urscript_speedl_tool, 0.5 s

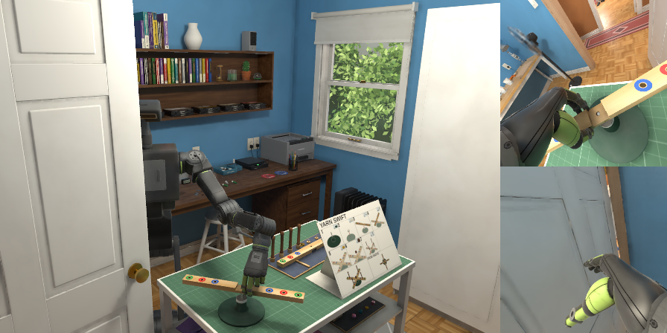R -652 351 1290, 67 50 -55, -47 -29 -83, 96, tips 15 -12 123, 21 106 124, 4 106 125, -13 107 122, -28 104 102. L 8 783 1190, -5 100 3, 26 -2 97, 29, tips 15 -23 124, 25 -67 125, 5 -68 125, -10 -43 56, -22 -42 51. Base. Camera 886, 0 27 96, 100 -1 0

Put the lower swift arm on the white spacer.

speedl(in_tool([0.000, 0.000, 0.000, 0.00, 0.00, 0.00]), a=5) # right
rq_move(0) # right
set_thumb([0.000, 0.000, 0.000]) # right
set_index([0.000, 0.000, 0.000]) # right
set_middle([0.000, 0.000, 0.000]) # right
set_ring([0.000, 0.000, 0.000]) # right
set_little([0.000, 0.000, 0.000]) # right
speedl(in_tool([-0.004, -0.001, 0.062, 0.00, -0.04, 0.00]), a=5) # left
rq_move(216) # left
set_thumb([0.002, 0.000, 0.000]) # left
set_index([0.000, 0.003, -0.002]) # left
set_middle([0.000, 0.000, 0.000]) # left
set_ring([0.000, 0.000, 0.000]) # left
set_little([0.000, 0.000, 0.000]) # left
set_base([0.000, 0.000, 0.000])
